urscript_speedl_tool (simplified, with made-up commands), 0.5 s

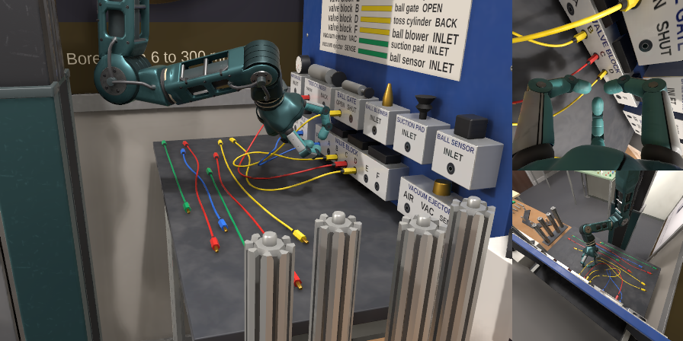R 134 274 929, 72 66 22, 57 -37 -73, 22, tips 0 -20 137, 17 10 136, -17 10 136. Base. Camera 375, 0 34 94, 100 -1 0

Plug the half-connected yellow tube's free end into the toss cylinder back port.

speedl(in_tool([0.140, -0.120, -0.133, 0.28, 0.14, -0.26]), a=5)
rq_move(217)
set_thumb([0.000, 0.000, 0.000])
set_index([0.000, 0.000, 0.000])
set_middle([0.000, 0.000, 0.000])
set_base([0.000, 0.000, 0.000])
